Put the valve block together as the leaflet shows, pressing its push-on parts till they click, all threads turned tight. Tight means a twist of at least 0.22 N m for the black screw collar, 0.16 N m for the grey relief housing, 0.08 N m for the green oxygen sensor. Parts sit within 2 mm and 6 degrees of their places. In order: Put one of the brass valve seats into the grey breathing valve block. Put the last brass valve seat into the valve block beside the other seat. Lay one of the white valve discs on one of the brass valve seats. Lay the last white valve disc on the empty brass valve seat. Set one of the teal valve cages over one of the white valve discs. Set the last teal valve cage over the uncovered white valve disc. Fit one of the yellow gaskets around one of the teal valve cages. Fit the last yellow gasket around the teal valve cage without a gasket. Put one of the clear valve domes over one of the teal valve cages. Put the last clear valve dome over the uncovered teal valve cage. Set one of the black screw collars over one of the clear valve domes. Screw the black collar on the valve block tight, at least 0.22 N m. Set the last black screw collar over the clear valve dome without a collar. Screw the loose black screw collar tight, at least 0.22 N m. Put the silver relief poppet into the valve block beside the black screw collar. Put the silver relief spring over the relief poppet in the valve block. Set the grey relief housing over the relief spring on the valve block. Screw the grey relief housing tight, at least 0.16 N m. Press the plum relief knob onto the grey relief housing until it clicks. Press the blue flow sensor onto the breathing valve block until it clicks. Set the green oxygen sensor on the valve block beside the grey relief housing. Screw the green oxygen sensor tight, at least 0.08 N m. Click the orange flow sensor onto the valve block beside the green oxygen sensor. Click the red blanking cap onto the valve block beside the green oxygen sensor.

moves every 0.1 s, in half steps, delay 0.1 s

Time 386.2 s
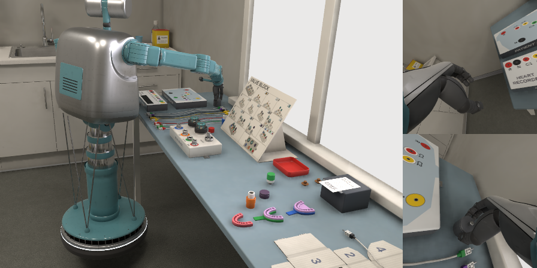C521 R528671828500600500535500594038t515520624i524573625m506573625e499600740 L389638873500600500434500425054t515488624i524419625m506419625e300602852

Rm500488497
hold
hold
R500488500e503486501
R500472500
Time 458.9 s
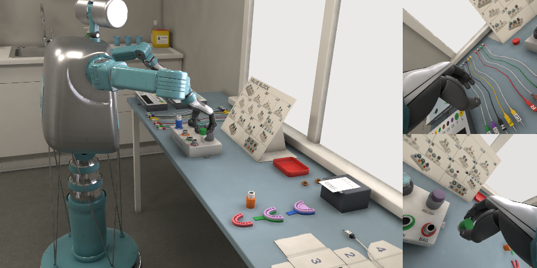C521 R503645632500600500600500504023t515528624i524565625m507565625e475580559 L453638765500600500407500464034t515478624i524428625m506429625e366604788

hold
R493502516
R483502535
R476504555
R469506568
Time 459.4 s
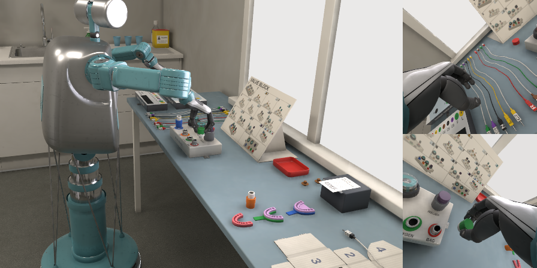C521 R500646638500600500600500504023t515528624i524565625m507565625e479581566 L453638765500600500407500464034t515478624i524428625m506429625e366604788

R465508577e541500594
R464508580e536500601
R468510573e528504590
R471514562
R481518540
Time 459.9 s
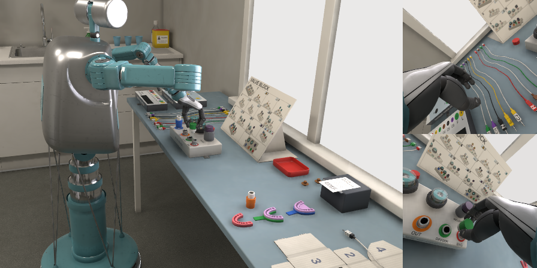C521 R491648657500600500600500504023t515528624i524565625m507565625e488582589 L453638765500600500407500464034t515478624i524428625m506429625e366604788

R489522522501492502500
R497516506501454502500
R500506500501414502500e481484421
R501498497502390499500
R499498498502386499500
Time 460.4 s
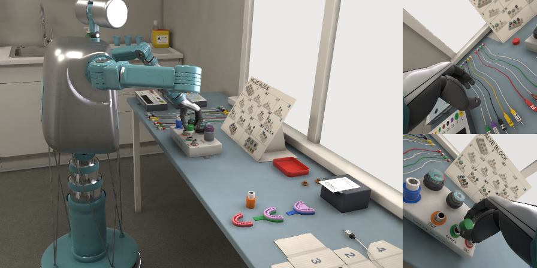C521 R490652660499600499585501552023t515528624i524565625m507565625e485581579 L453638765500600500407500464034t515478624i524428625m506429625e366604788

R499498498502396499500e472472438
R500498500503408501500e483450473
R502496499503418501500
R503496501502432499500
R504496500502444499500e501474513
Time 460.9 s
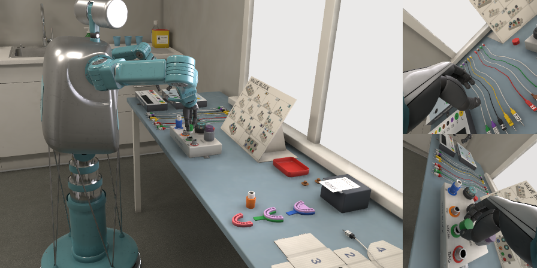C521 R489652660500600500522500597023t515528624i524565625m507565625e481570572 L453639765500600500407500464034t515478624i524428625m506429625e366605788

R503500501500448500500e504504507
R500500500500448500500
R500502500500438500500
R500500500500428500500
R498498501500420500500
